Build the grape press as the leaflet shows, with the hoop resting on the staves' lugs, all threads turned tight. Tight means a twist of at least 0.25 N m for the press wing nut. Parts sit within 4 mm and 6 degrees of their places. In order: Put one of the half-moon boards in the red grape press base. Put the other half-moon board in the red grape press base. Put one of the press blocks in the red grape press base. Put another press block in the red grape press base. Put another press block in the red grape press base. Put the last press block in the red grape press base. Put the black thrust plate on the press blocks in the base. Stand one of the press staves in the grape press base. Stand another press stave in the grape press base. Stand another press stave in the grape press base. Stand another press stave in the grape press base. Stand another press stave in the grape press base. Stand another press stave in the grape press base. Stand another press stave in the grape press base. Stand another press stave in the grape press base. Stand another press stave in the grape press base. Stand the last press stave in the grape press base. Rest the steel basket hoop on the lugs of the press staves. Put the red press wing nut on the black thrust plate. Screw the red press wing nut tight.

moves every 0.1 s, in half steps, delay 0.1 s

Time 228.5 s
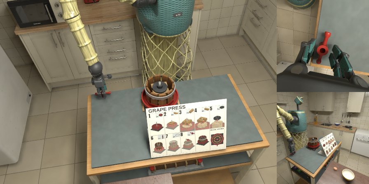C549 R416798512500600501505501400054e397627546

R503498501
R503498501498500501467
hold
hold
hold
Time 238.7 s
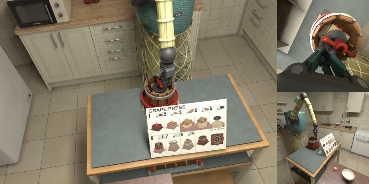C549 R520754482499600501458498591000e514588536

R402500492497472499500
R409502525498472501500
R436500560500470500500
R470498586500470500500
R508498594498472501500
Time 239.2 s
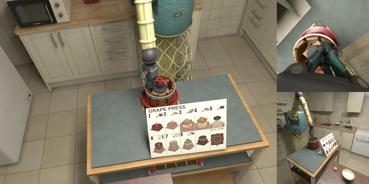C549 R499754487501600501435500576000e492587533

R541500590499472503500
R570500572501472502500
R589500550503472501500
R592500510502472499500e547504503
R586502471502470499500e533514488
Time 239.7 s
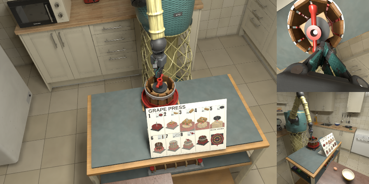C549 R514754506499600500417499556000e501582540

R562502434502470499500e506524472
R533502410500470500500e480528461
R497502402499472498500e453528456
R467502407499474498500
R437500424499474498500
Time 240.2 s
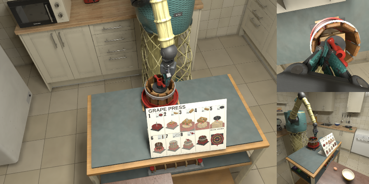C549 R523755486499600501405499532000e501588533

R419500452499472498500
R411500495500470500500
R417500537498470501500
R439498572498470501500
R468498592500472500500
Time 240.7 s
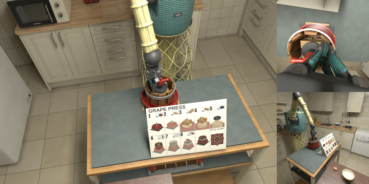C549 R502755482500600501400500505000e480590530

R502500599500474500500
R527500597501472502500e536476527
R556500573501470502500e553484516
R582500543500470500500e560496504
R590502499500470500500e546508490
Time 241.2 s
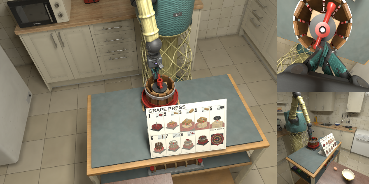C549 R508755505500600500402500478000e484584537

R586502459502470499500
R563502428502474499500
R542502409502474499500
R510502404501472497500
R480500406499470498500
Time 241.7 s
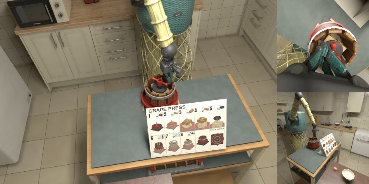C549 R525756490499600501412500453000e489589530

R444500434499470498500
R416500466499470498500
R406500506497472499500e407502514
R411500538497472499500e423490528
R430500569498472501500e451478534
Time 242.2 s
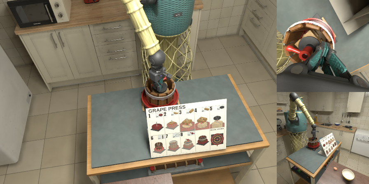C549 R506756480500600501428501431000e465596526

R451498586499472503500
R491500594501472502500
R529500590501470502500
R564500563501470502500
R590500533501472502500
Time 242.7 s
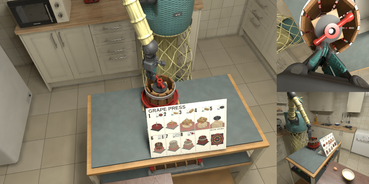C549 R502756502500600500449500414000e463589534

R596502498502472499500e541516476
R590502471502474499500e517530468
R568502461502480499500e500532467
R543498463499486498500
R521474477499492498500
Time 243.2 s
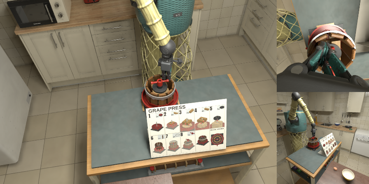C549 R524757498499600501470501405000e475593528

R507450493
R500458500
R498484501
hold
hold
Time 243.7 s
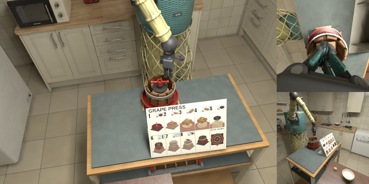C549 R525749496500600500472500404000e469591531

hold
hold
R499498503
R498500501
hold
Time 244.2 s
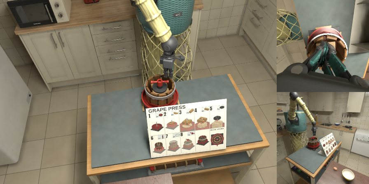C549 R525749496500600500472500404000e469591531

hold
hold
R474500493500500500540
R449500483500500500540
R436504477500500500540e437514502
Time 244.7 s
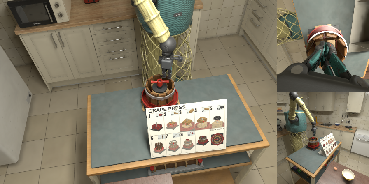C549 R522749495499600500472500404010e467591531

R437512479500500500529e446518497
R464524488
R491530497
R504520502
R504506502
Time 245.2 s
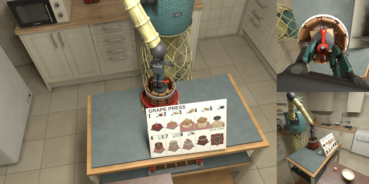C549 R511755492500600501472501404050e458595529

hold
R498500501500500500473
hold
hold
hold
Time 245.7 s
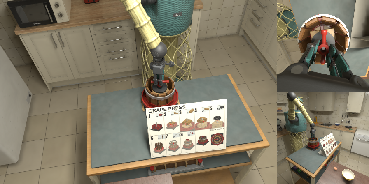C549 R511755492500600501472501404033e459595529

hold
hold
R502498499500524500500
R502500499500550500500
R502500499500560500500
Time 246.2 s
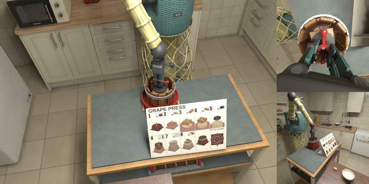C549 R511755492500600501461501408033e461595529

R501500497498560501500
R501500497498562501500
R501500497498560501500e546486509
R500500496498544501500
R500500496498528501500
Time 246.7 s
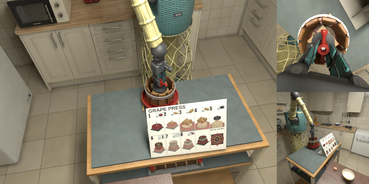C549 R512755492500600501419501441033e473590531

R496500498501522502500
R497500499501520502500
R496500500498520501490
R496500500498520501500
R496500500501520502500
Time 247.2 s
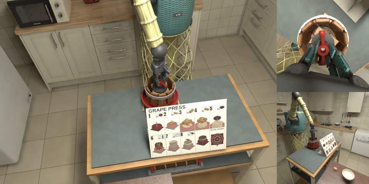C549 R512755492501600500409501458031e477589532

R496500500501520502500
R496500500501522502500
R496500500501520502500
R496500500499520503500
R496500500498520501500
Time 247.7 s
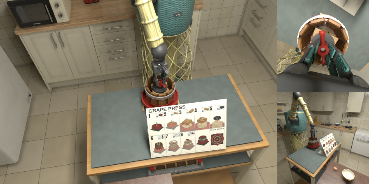C549 R512755492500600501403501476031e481588532

R496500500499520503500
R496500500501520502500
R496500500501522502500
R494500502501522502500
R494500502500522500500
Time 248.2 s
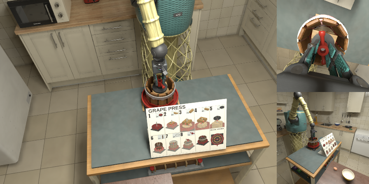C549 R512755492500600501400500493030e485587533

R494500502501522502500
R498500501500496500500
hold
hold
hold
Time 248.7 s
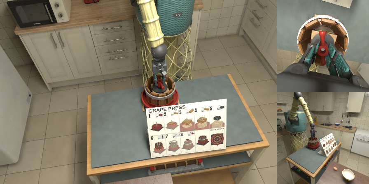C549 R512755492501600501400501497030e486587533

hold
R500500500500500500500
hold
hold
hold
R500500500500500500522
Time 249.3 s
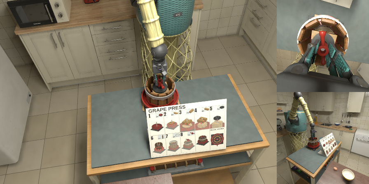C549 R512755492501600501400501497030e486587533

hold
hold
hold
R501496502
R501474502
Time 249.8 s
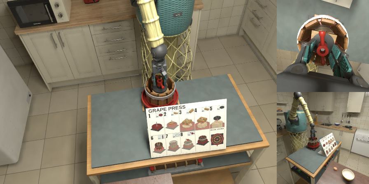C549 R512755491501600501400501497052e485587533

R500450504500498500518
R500426514
R503412527500500500540
R506408539500502500534
R509416547501500502522
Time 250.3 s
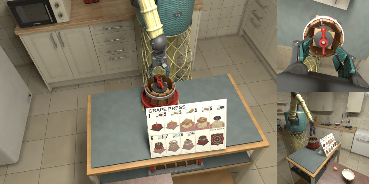C549 R512740494501600500400501496090e480578545

R506436539e474464567
R505458526
R502480511
R501494502
R503498501
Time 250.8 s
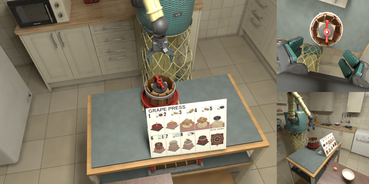C549 R514725503500600500400500496112e475569561

hold
hold
hold
hold
hold
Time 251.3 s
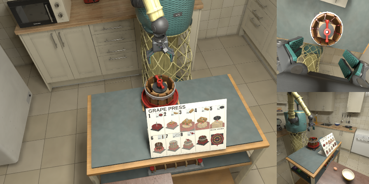C549 R514725503500600501400500496112e475569561

hold
hold
hold
R502500499
hold
hold
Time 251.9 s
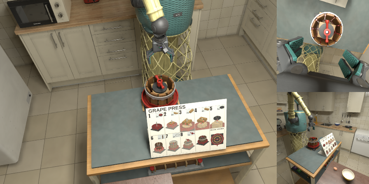C549 R514725503500600501400500496112e475569561

hold
hold
hold
hold
hold
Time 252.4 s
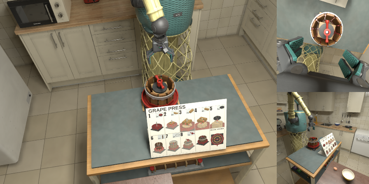C549 R514725503500600501400500496112e475569561

hold
hold
hold
hold
hold
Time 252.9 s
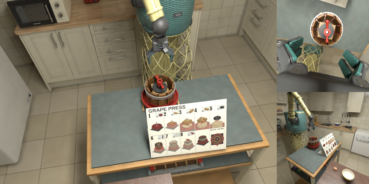C549 R514725503500600501400500496112e475569561

done
